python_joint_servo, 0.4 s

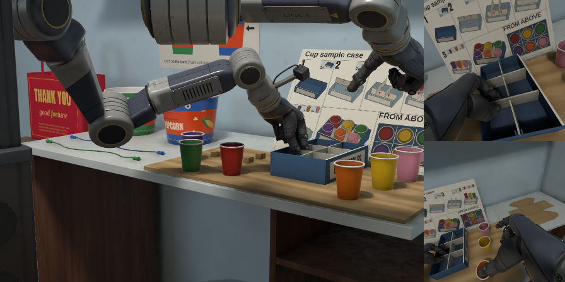R joints -45 93 90 116 -37 -88 -31, 531 -181 223, 31 64 -71, 90 -43 0, 65, tips 15 -7 124, 16 101 125, 6 44 74, -10 40 66, -22 39 60. L joints 19 46 -56 82 13 -75 64, 616 69 50, 11 -26 -96, -95 -32 -2, 1, tips 14 -37 124, 24 -52 126, 7 -55 125, -10 -43 56, -22 -42 51. Torso joints 594. Base. Camera -352 -739 319, 65 74 -19, 75 -66 -1
right.servo_j([-0.789, 1.618, 1.576, 2.023, -0.638, -1.531, -0.546])
right.gripper.move(0.065)
right.move_thumb(0.015, -0.007, 0.124)
right.move_index(0.016, 0.101, 0.125)
right.move_middle(0.006, 0.044, 0.074)
right.move_ring(-0.010, 0.040, 0.066)
right.move_little(-0.022, 0.039, 0.060)
left.servo_j([0.326, 0.801, -0.969, 1.427, 0.226, -1.304, 1.113])
left.gripper.move(0.001)
left.move_thumb(0.014, -0.037, 0.124)
left.move_index(0.024, -0.052, 0.126)
left.move_middle(0.007, -0.055, 0.125)
left.move_ring(-0.010, -0.043, 0.056)
left.move_little(-0.022, -0.042, 0.051)
torso.move(0.594)
base.move(0.000, 0.000, 0.000)

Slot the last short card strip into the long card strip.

right.servo_j([-1.158, 1.566, 1.643, 2.105, -0.572, -1.292, -0.423])
right.gripper.move(0.049)
right.move_thumb(0.015, 0.006, 0.126)
right.move_index(0.016, 0.087, 0.127)
right.move_middle(0.006, 0.044, 0.072)
right.move_ring(-0.010, 0.040, 0.064)
right.move_little(-0.021, 0.039, 0.057)
left.servo_j([0.334, 0.843, -0.945, 1.484, 0.260, -1.385, 1.110])
left.gripper.move(0.025)
left.move_thumb(0.015, -0.025, 0.124)
left.move_index(0.023, -0.068, 0.126)
left.move_middle(0.007, -0.069, 0.125)
left.move_ring(-0.010, -0.040, 0.059)
left.move_little(-0.022, -0.041, 0.055)
torso.move(0.597)
